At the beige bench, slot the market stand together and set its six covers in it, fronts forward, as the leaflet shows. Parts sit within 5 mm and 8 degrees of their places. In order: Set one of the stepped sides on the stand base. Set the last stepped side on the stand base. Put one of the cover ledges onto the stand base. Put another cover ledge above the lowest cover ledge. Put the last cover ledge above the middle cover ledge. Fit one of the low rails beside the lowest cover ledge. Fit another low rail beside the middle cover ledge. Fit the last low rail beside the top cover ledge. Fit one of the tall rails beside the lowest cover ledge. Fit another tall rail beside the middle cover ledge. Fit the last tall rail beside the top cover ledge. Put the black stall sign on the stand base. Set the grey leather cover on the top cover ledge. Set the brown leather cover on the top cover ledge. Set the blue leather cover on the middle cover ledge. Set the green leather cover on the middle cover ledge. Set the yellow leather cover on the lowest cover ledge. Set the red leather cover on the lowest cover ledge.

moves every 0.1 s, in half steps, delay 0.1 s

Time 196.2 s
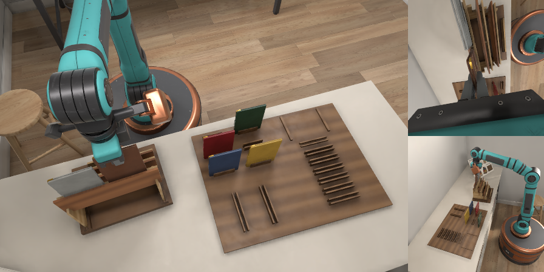C560 R446658324500600500467500595006

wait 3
R503498503
hold
R502496505
R502496505
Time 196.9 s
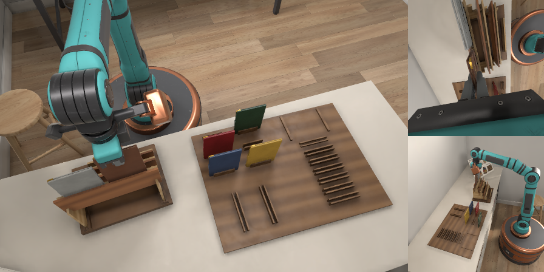C560 R446658324500600500467500595006

hold
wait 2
R499498502
R500502500
R500506500
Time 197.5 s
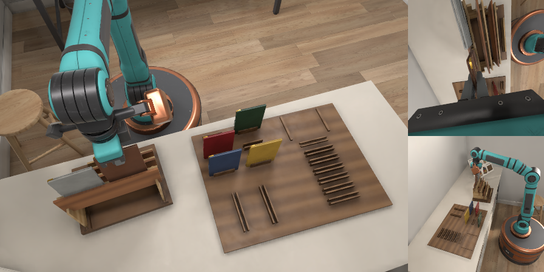C560 R446658324500600500467500595006

R501510498
R500512500
R500514500
R499514502
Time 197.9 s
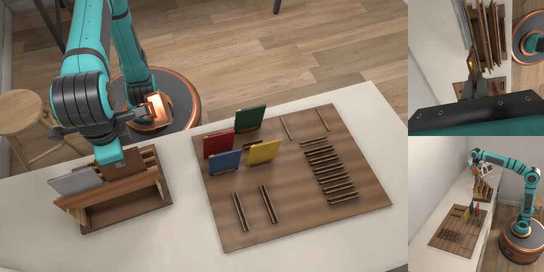C560 R446660323500600500467500595006

R501512503
R501512503
R501512503
R501514503
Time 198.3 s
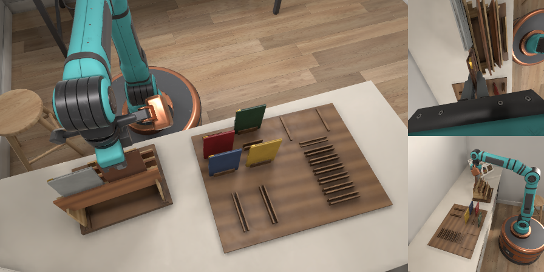C560 R446663323500600500467500595006

R501512503
R501512503
R499508502
hold
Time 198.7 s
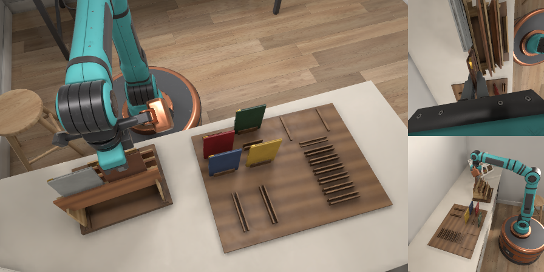C560 R447665323500600500467500595006

hold
hold
R500498504500500500510
R500498504500500500508
hold
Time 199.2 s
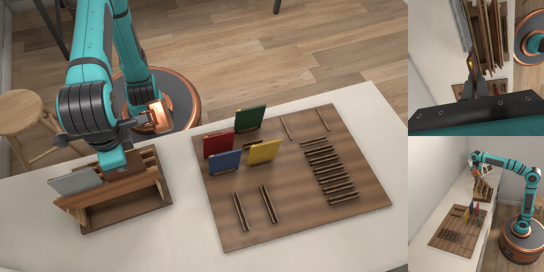C560 R446666323500600500467500595007

R501498503
hold
R501482503
R501458503
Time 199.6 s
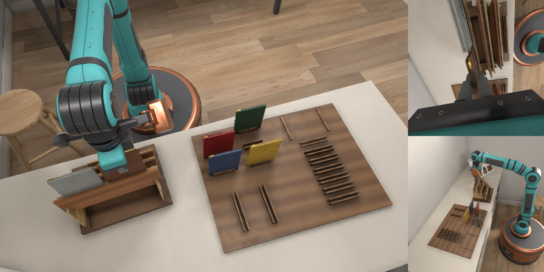C560 R446666323500600500467500595014

R501426503
R501402503
R510404506
R527422513
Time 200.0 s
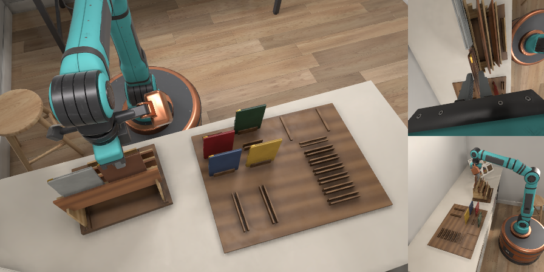C560 R447655324500600500467500595014

R557456523
R587488535499502502500
R609516544499504502500
R620532549500504500500
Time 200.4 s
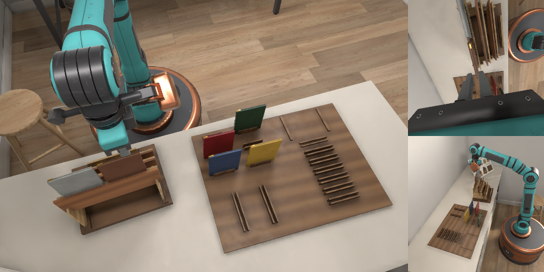C560 R456648327500600500468500595014

R625544548501506498500
R623550548501506498500
R623556548
R620558549499506497500
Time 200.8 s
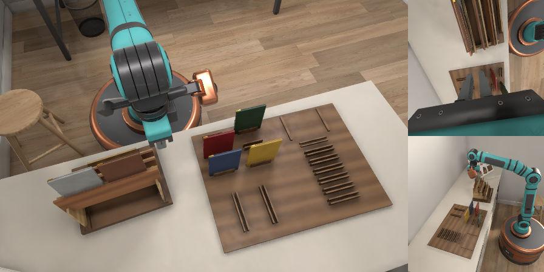C560 R473654333499600500471500596014

R617564547
R613572546501506498500
R606582543
R599592538501504498500
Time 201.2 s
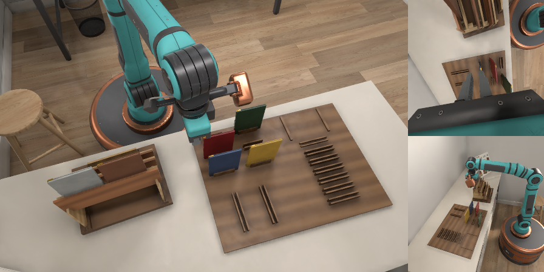C560 R491664340500600500473500596014

R585604535
R570614529
R549608522
R531594515
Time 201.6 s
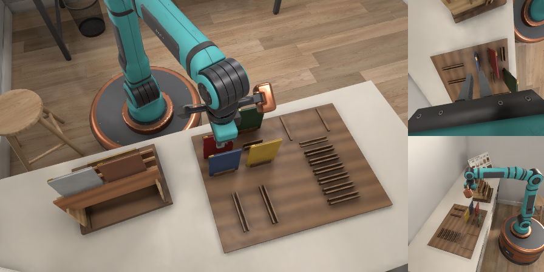C560 R506680346500600500475500597014

R514564508
R504536506
hold
hold
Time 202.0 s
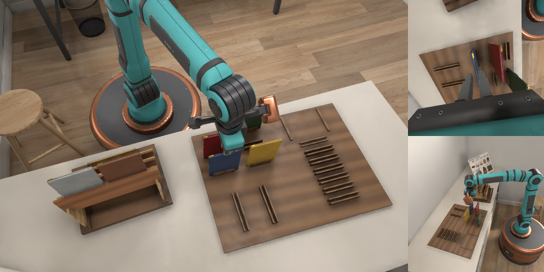C560 R510693347500600500475500597014

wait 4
R498496499
hold
hold
R497498501
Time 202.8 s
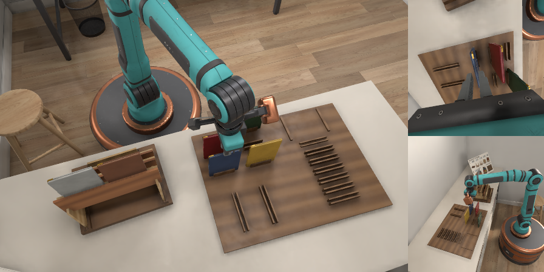C560 R510693347500600500475500597014

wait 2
R499522502500500500512
R499546502
R499558502499502502500
R499552502
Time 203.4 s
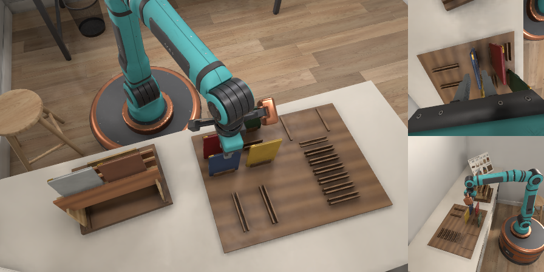C560 R510696347500600500475500597026

R499534502
hold
hold
hold
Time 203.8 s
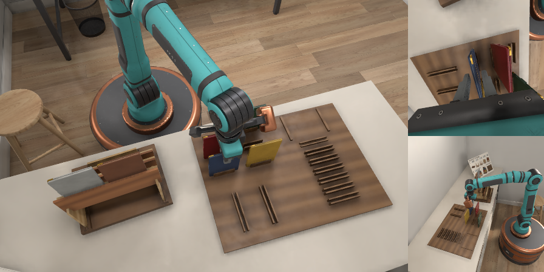C560 R510703347499600500476500597026

hold
R497498501500500500474
hold
hold
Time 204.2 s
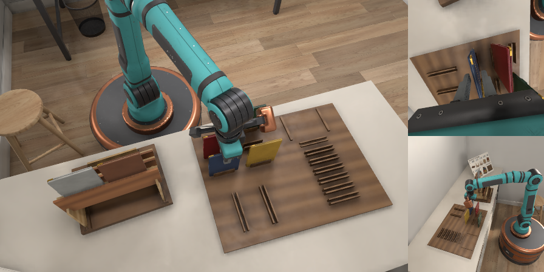C560 R510703347499600500476500597006

hold
R499494502
R499472502
R497446501
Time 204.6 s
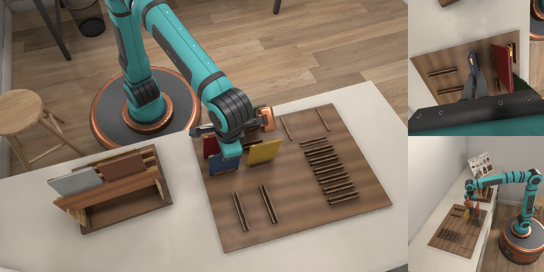C560 R510703347499600500476500597006

R494410500
R487384499
R476366497
R461362495
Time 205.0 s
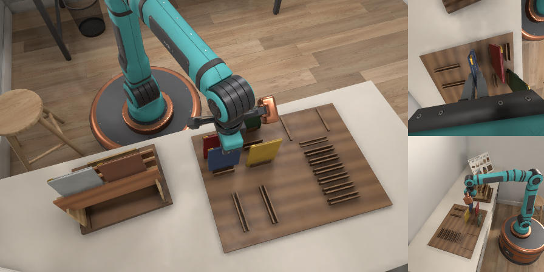C560 R509689347500600500476500597006

R441370491500498500500
R421382487
R402398482500498500500
R388412478500498500500
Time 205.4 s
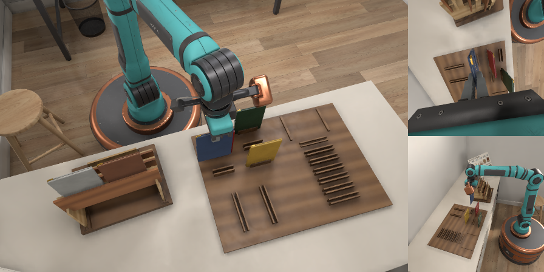C560 R500669345500600500475500597006

R375430478499496502500
R367444476499496502500
R361460476499496502500
R360470473499496502500
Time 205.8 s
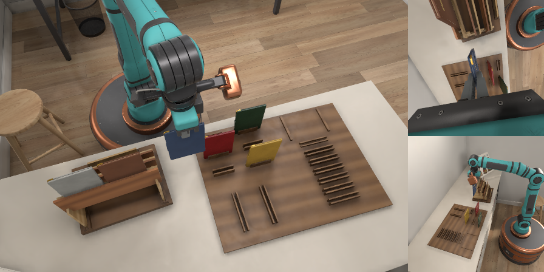C560 R478658341500600500473500596006

R358478473499496502500
R358482473499496502500
R355484474499496502500
R355486474499496502500
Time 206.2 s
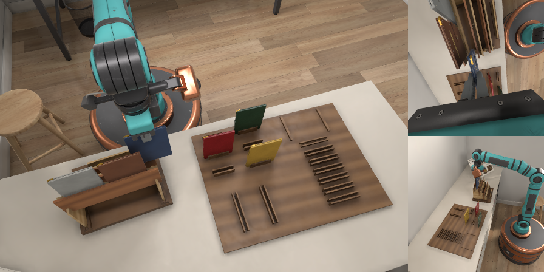C560 R458655337500600500471500596006

R355488474499496502500
R355494474499496502500
R355502474499496502500
R362512474
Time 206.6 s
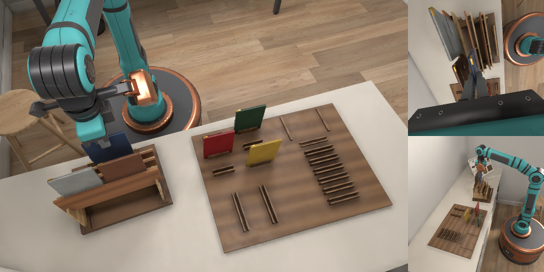C560 R433653332500600499468501595006

R383532479
R412550484501498503500
R447564492
R474566496
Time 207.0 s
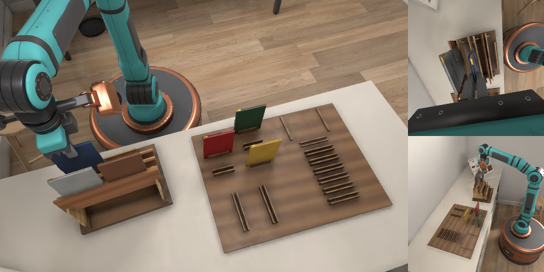C560 R417660328500600500467500594006

R491548501499500502500
hold
hold
hold
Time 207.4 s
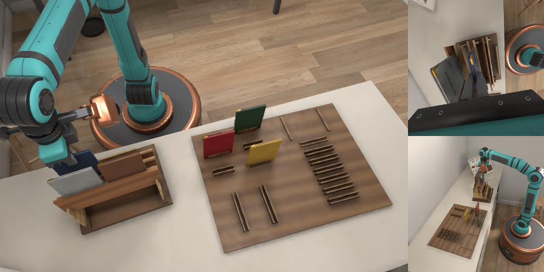C560 R416666328499600500467500594006

hold
hold
hold
hold
R503498503
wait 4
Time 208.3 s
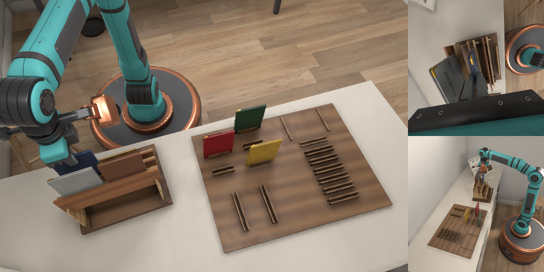C560 R416667328499600500467500594006

R501498503
R502502501
R503508499
R503512499
R502512501
R501512503
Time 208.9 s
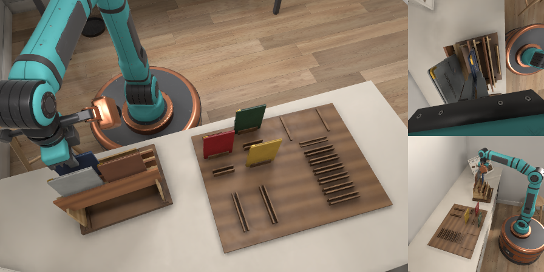C560 R416668328499600500467500594006

R501512503
R501512503
R501512503
R501512503
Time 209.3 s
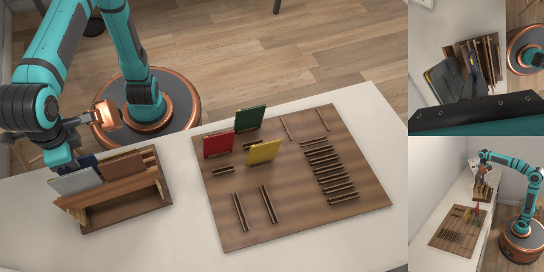C560 R416670327499600500467500594006

R501514503
R501514503
R501512503
hold
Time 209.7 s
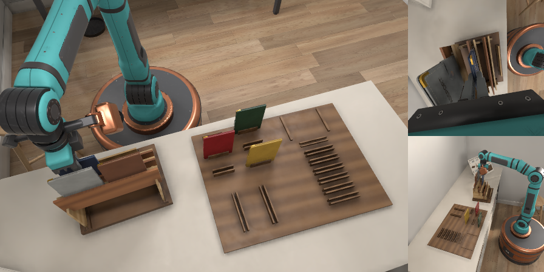C560 R416673327499600500467500594006

hold
hold
R501498503500500500510
R501498503500500500508
hold
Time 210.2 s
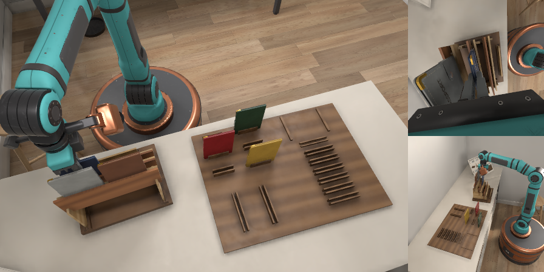C560 R416674327499600500467500594010

hold
hold
R501480503
R501456503
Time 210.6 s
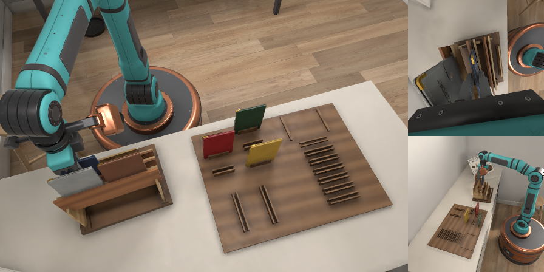C560 R416674327499600500467500594014

R510426508
R521402513
R547410528
R576436542
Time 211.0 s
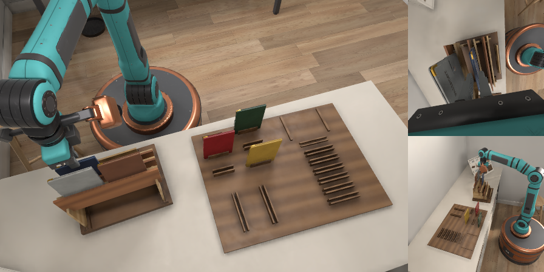C560 R417665328499600500467500594014

R603474555500502500500
R617502563
R624520567
R627528569499502497500
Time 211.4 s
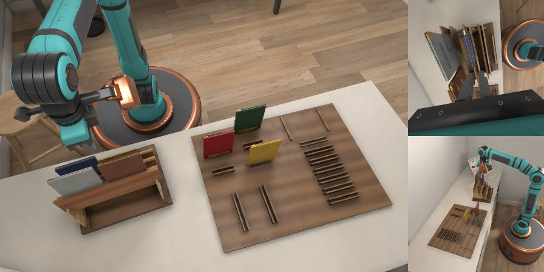C560 R431658335499600500468500595014

R630532568499504497500
R630532568
R630532568501504498500
R629532570
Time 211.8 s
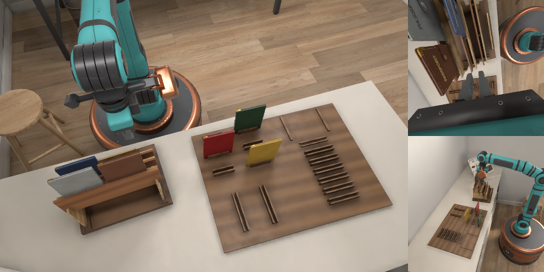C560 R451663345499600499469500595014

R629534570501502498500
R629532570501502498500
R629532570499504497500
R630534568
